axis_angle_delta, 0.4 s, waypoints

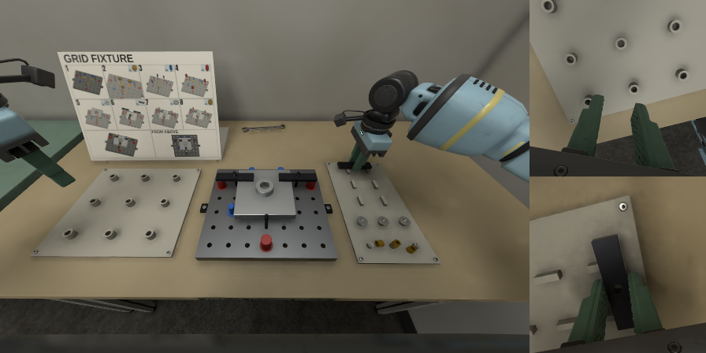R 594 -271 23, -1 0 -100, 100 -1 -1, 22. L 425 365 159, 0 0 -100, -51 -86 0, 29. Base. Head 0 48. Camera 213 0 389, 67 0 -74, 0 -100 0

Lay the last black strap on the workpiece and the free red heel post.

right position: 0.1 0.0 1.9; rotation: 0.37 0.18 -0.91 0.1; gripper: 1.1
base: 0.0 0.0 0.0
head: -0.2 0.0
